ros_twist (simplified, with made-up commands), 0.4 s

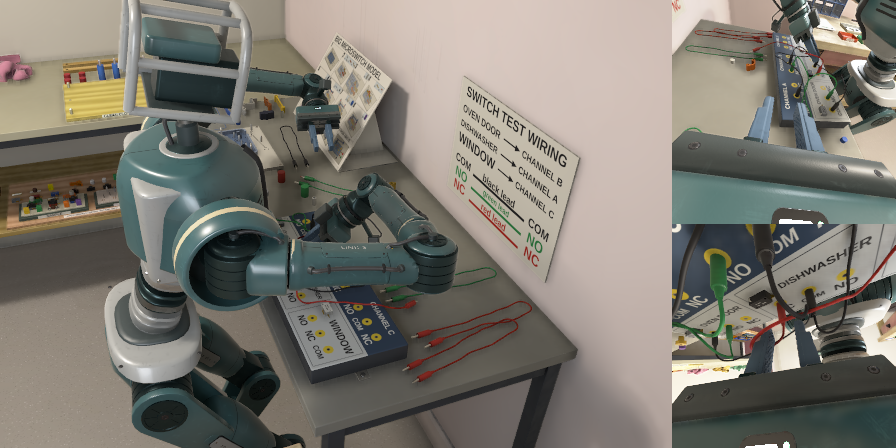R 249 35 920, -66 25 -71, -34 -94 -1, 26. L 402 332 997, -17 -92 -35, -98 18 0, 27. Base. Camera -98 -1016 1750, 31 76 -57, 93 -35 3

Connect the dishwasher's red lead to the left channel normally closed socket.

right_twist: {linear: {x: 0.125, y: -0.113, z: 0.125}, angular: {x: 0.70, y: -0.46, z: 0.03}}
right_gripper: {position: 0.027}
left_twist: {linear: {x: 0.000, y: 0.000, z: 0.000}, angular: {x: 0.00, y: 0.00, z: 0.00}}
left_gripper: {position: 0.027}
cmd_vel: {linear: {x: 0.000, y: 0.000}, angular: {z: 0.000}}
